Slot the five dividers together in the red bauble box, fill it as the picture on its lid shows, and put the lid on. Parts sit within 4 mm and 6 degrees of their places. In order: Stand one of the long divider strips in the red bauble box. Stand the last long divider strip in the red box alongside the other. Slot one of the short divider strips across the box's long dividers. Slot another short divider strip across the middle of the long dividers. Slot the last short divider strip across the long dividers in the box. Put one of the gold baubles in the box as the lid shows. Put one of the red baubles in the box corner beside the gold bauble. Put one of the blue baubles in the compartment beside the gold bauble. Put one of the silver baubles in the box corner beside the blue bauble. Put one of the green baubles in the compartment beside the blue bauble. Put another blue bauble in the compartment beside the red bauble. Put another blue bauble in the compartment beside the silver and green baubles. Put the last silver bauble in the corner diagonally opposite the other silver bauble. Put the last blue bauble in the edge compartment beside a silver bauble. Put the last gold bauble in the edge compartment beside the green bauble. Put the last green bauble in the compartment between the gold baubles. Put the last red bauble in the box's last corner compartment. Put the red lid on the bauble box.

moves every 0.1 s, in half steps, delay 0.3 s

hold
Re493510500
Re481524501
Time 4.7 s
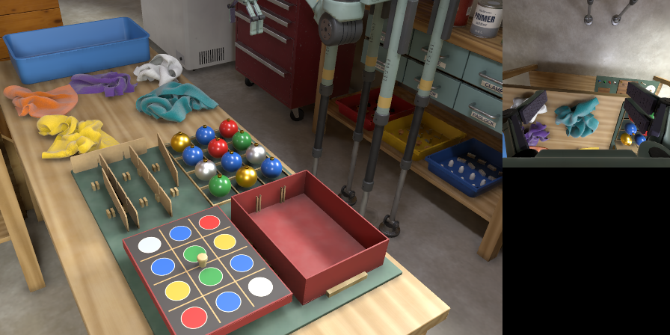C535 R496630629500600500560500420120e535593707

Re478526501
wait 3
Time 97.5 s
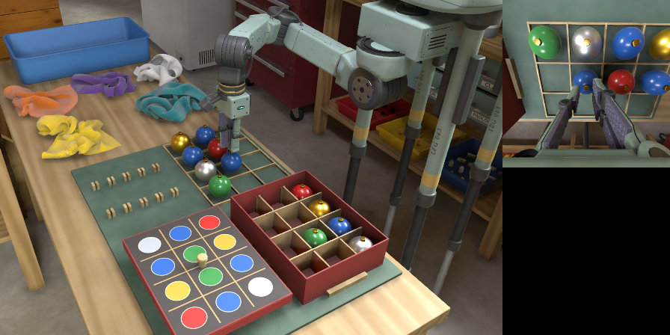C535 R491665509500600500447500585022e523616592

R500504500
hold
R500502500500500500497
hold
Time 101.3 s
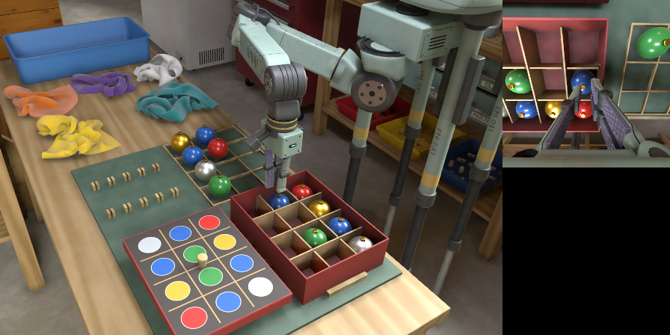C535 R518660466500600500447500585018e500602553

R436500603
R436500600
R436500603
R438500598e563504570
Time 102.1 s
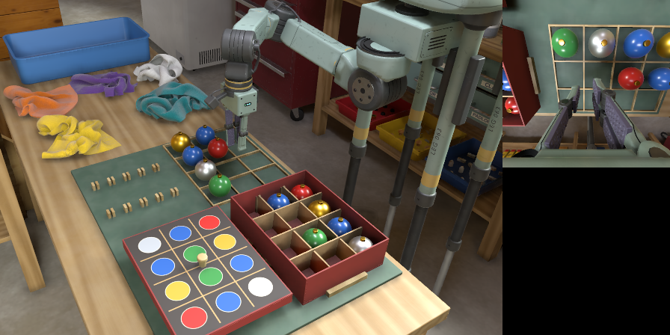C535 R494658505500600500447501585022e520611588

R436510600
R439518597
R449522581
R461522559
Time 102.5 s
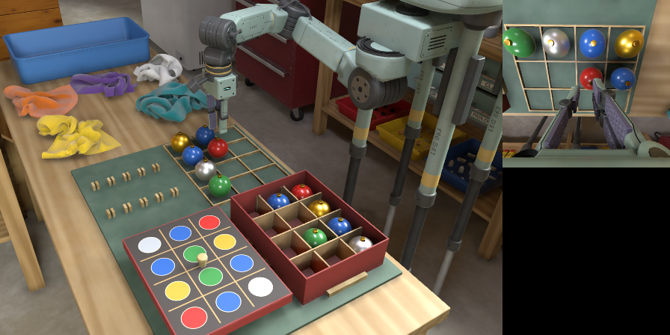C535 R481658525500600500447500585022e531612598

R480514531
R491506511
R499500501
hold
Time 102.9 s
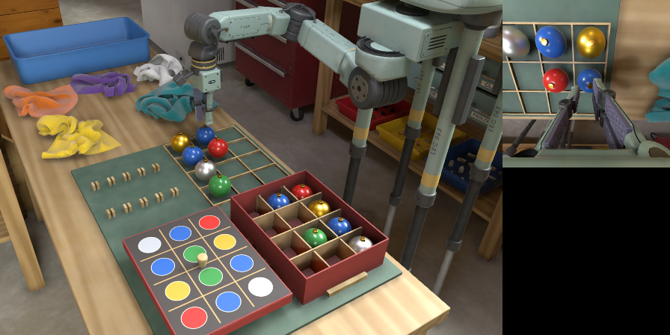C535 R472663540500600500447500585022e536616602

R501502499
R500512497
R499524499
R499522499
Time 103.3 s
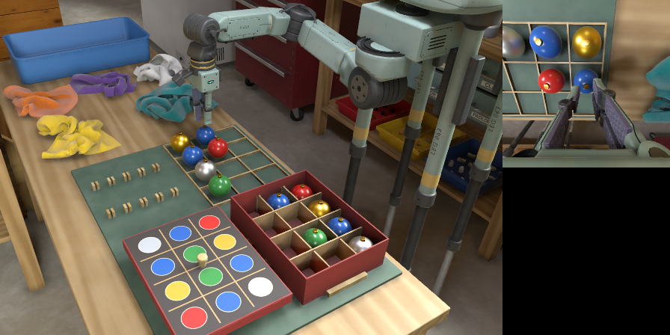C535 R471663541500600500447500585022e536616602

R500516500500500500486
R500508500
R500506500
hold
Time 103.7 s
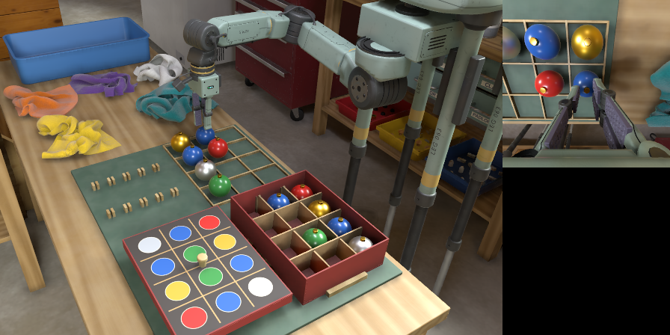C535 R471667541500600500447500585022e536618602

hold
R500472500
R500442500e504456496
R502408496e509422489
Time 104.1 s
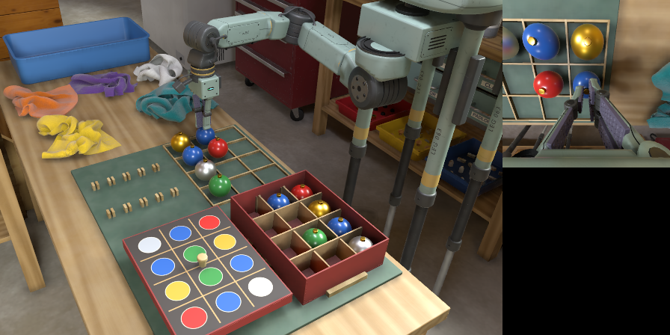C535 R471668541500600500447500585008e536618602

R509396486e507420483
R525410459
R544438432
R556468410
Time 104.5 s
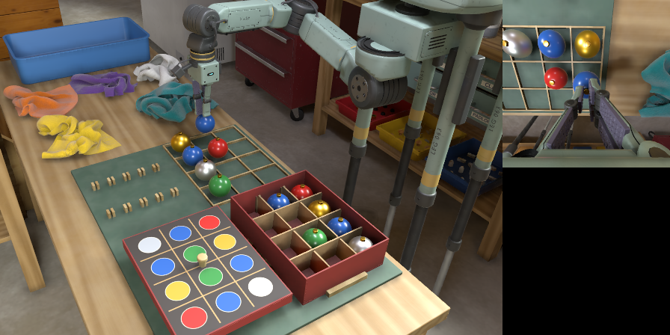C535 R471654540500600500447500585008e537610601

R562488402
R564500397
R564502400e458492465
R564502397e453492459
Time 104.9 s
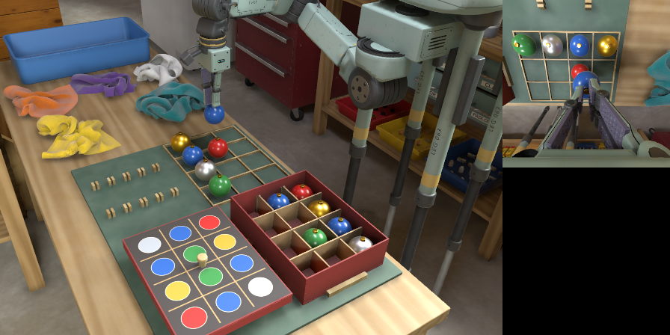C535 R480643526500600501447499585008e535600597

R561500400
R562500399
R565500399e448482436
R564502400e435504427
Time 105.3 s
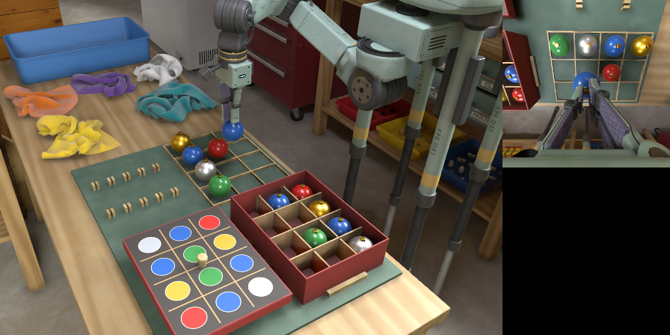C535 R493643505500600501447499585008e527596589

R562502399e430514415
R561500400e440502409
R561500400e442506399
R564500397e449500392
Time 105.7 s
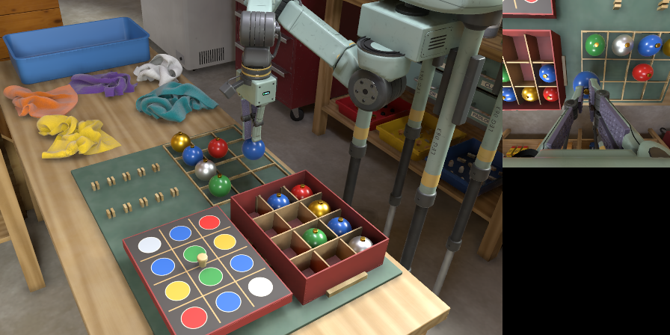C535 R506643485500600501447499585008e517592576

R562500399e456506384
R562500402e464506382
R564500397e476500377
R561500400e484504377
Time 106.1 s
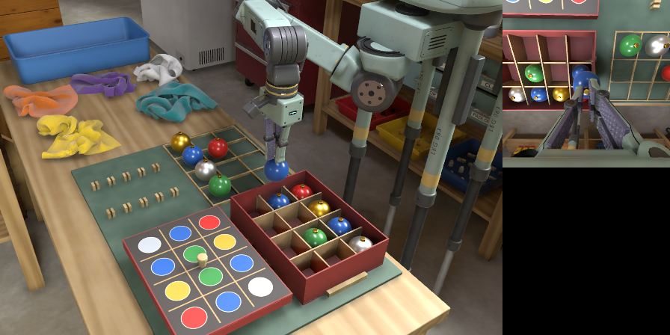C535 R519643464500600501447499585008e505593555

R562500399e490512375
R562500402e503506380
R562506402e515496385
R556524410e518498400
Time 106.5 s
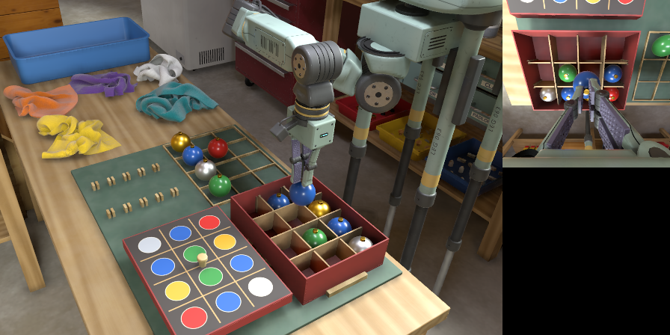C535 R532643444500600501447499585008e499593529

R547550423e516510416
R528576451e503530446
R511590479
R502586496497500500500
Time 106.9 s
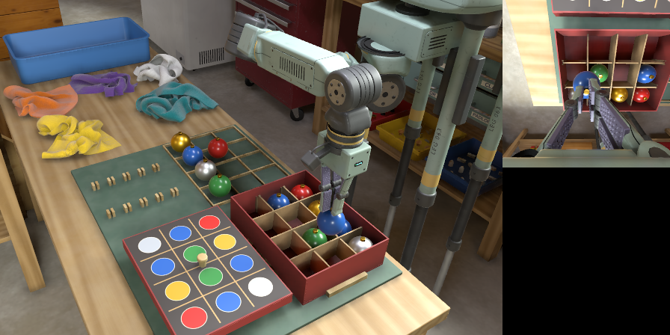C535 R545646424500600501447499585008e501593505

R500566500
R499538501
R499516501500500500508
hold
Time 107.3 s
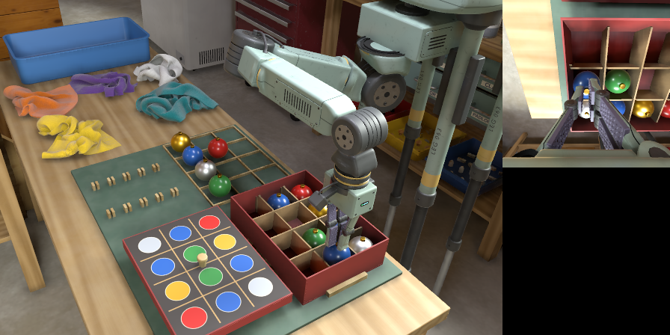C535 R547663419500600501447500585008e501600497

R499500499
hold
hold
hold
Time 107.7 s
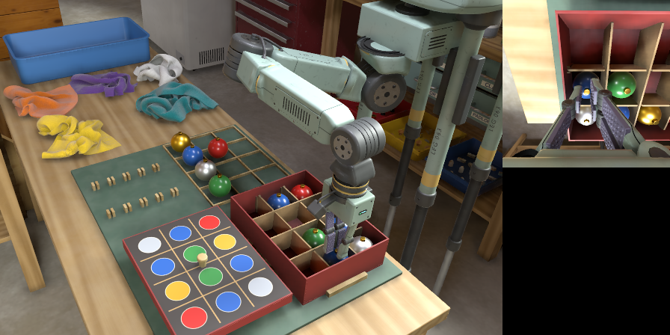C535 R547667420500600500447500585016e501602497

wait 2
R492476509
R482456522500500500506
R459460547
R435482571500500500500
R423496585
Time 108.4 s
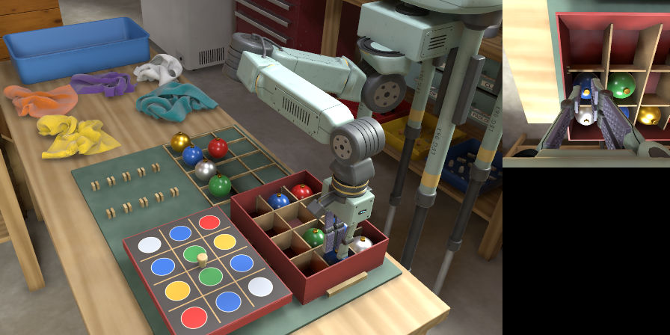C535 R547665420500600501447499585016e501601498

R418500589e481518616
R418500589
R420500588
R420500588
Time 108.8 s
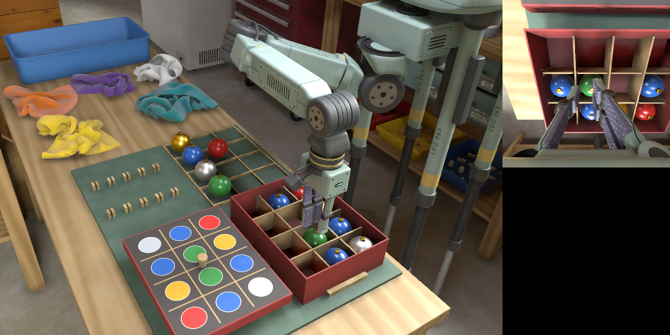C535 R535660432500600500447500585022e497600515

R420500588
R418500589
R421502586
R421500586e525526588
